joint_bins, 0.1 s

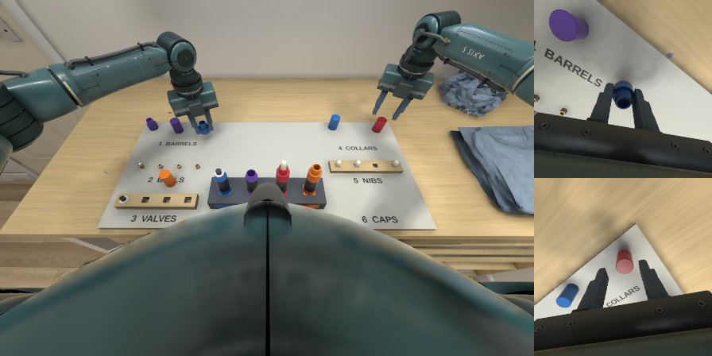R joints 84 41 -90 58 -92 85 -138, 587 -348 79, 0 0 -100, -42 -91 0, 46. L joints 79 33 -87 77 82 -85 66, 547 186 56, 1 -1 -100, 37 -93 1, 28. Torso joints 366. Base. Head 0 57. Camera 99 0 480, 54 0 -84, 0 -100 0

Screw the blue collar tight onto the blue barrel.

128 128 128 128 128 128 128 106 131 133 129 146 130 123 147 0 128 128 128 128 128 128
